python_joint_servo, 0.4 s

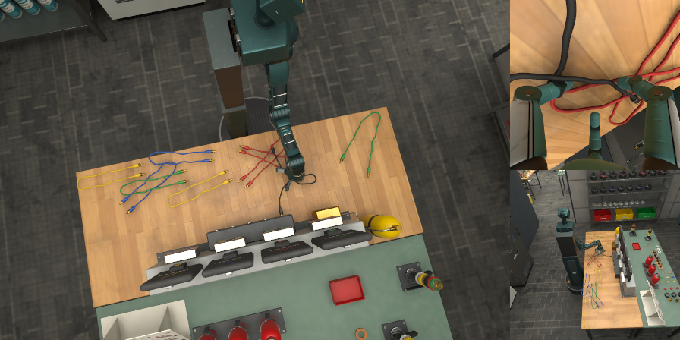R joints 88 19 95 7 -95 162, 92 -388 30, -12 32 -94, -35 88 34, 76, tips 0 -46 152, 41 23 152, -40 23 152. Torso joints 655. Base. Camera -123 -564 1482, 3 14 -99, 98 -21 0
arm.servo_j([1.533, 0.335, 1.650, 0.117, -1.651, 2.834])
arm.gripper.move(0.076)
arm.move_thumb(0.000, -0.046, 0.152)
arm.move_index(0.041, 0.023, 0.152)
arm.move_middle(-0.040, 0.023, 0.152)
torso.move(0.655)
base.move(0.000, 0.000, 0.000)

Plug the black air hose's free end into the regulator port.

arm.servo_j([1.614, 0.357, 1.608, 0.144, -1.639, 2.757])
arm.move_index(0.040, 0.023, 0.152)
